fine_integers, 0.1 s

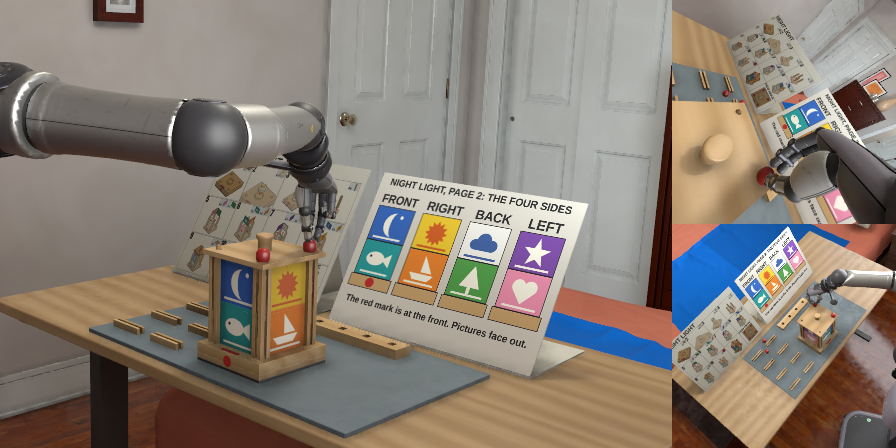R 457 -437 218, 2 0 -100, 100 -1 2, 8, tips 13 27 105, 20 46 105, 6 49 106, -8 34 52. Base. Camera -929 -908 526, 94 29 -20, 30 -95 4
45702,-43711,21771,22259,22032,246,793,1283,2710,10460,1993,4613,10464,556,4915,10574,-817,3396,5234,0,0,0

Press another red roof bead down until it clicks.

45673,-43734,24094,22242,22031,257,1547,1284,2310,10460,1993,5013,10464,556,5415,10574,-820,3395,5271,-7,5,-1
